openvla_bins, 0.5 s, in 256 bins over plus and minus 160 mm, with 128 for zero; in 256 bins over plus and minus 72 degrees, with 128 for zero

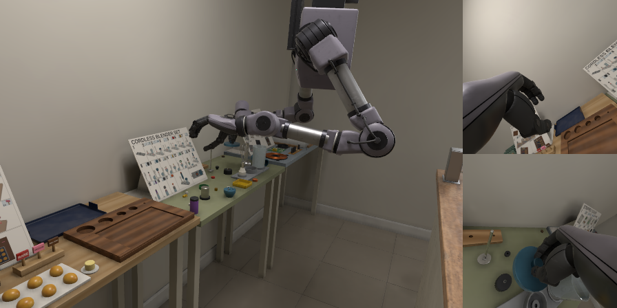R 4 -75 1940, -6 96 26, -23 -27 94, 15, tips 15 33 124, 22 63 125, 5 62 125, -12 43 56, -28 41 51. L -97 -42 1107, -70 65 29, 64 75 -13, 40, tips 15 -19 124, 23 -74 125, 5 -75 125, -13 -75 122, -34 -75 109. Base. Camera 1393, 6 -97 -26

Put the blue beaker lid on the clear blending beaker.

205 122 172 126 156 136 1 128 128 128 128 128 128 128 128 128 128 128 128 128 128 128 128 128 128 128 128 128 107 128 128 128 128 128 128 128 128 128 128 128 128 128 128 128 128 128 128
